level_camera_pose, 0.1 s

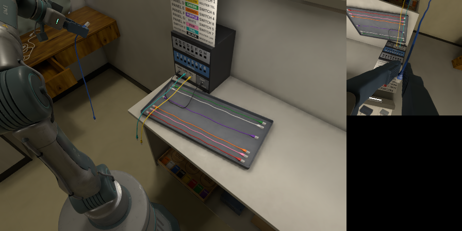R -361 396 744, 47 74 48, -71 0 70, 10. Base. Camera 1681, -7 77 64, 100 9 0
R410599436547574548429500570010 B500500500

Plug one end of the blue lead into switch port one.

R410599436547574548429500570000
